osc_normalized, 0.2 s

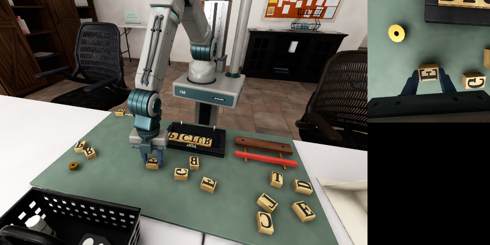R 608 15 42, 0 0 -100, -30 95 0, 41. Base. Camera 927 263 476, -75 -32 -57, -40 92 1

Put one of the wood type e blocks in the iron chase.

[-0.044, 0.049, 0.174, 0.000, 0.002, -0.105, 0.44, 0.000, 0.000, 0.000]
